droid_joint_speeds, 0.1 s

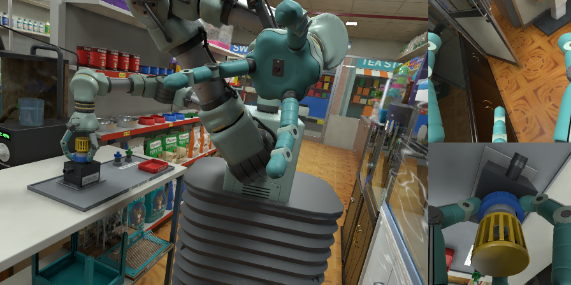R joints 104 4 -105 58 -104 104 -141, 597 -11 107, 0 0 -100, 94 -35 0, 51, tips 0 -33 145, 30 17 146, -28 17 146. L joints 139 14 26 144 48 127 112, 68 552 418, 37 87 -34, 92 -39 0, 142, tips 0 82 147, 71 -41 147, -71 -41 147. Torso joints 295. Base. Camera 49 831 433, 13 -96 -23, -98 -17 14

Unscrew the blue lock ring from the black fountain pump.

[-0.01, -0.01, 0.00, -0.01, 0.00, -0.01, 0.00, 0.63, 0.000, -0.022, 0.002, 0.019, 0.007, 0.002, -0.013, 0.009, -0.002, 0.00, 0.00, 0.00, 0.00, 0.00, 0.00, 0.00, 0.00, 0.000, 0.000, 0.000, 0.000, 0.000, 0.000, 0.000, 0.000, 0.000, 0.000, 0.000, 0.000, 0.00]
